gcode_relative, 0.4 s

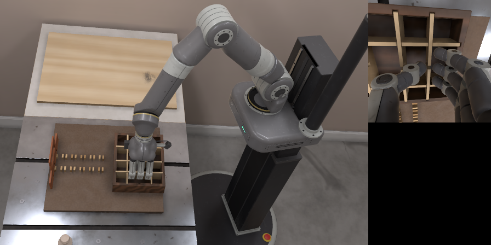R 528 64 944, 3 13 -99, 22 97 13, 11, tips 0 -18 176, 30 16 178, 0 16 178, -30 16 178. Base. Camera 855 967 2384, -30 -58 -76, -95 28 16

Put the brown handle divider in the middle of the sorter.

G91 G1 X37.0 Y-17.0 Z25.8 A0.0 B-0.2 C-11.4 S16.5
M100 (thumb) 0.0 -2.8 0.0
M100 (index) 0.0 2.9 0.0
M100 (middle) 0.0 3.2 0.0
M100 (ring) 0.0 1.8 0.1
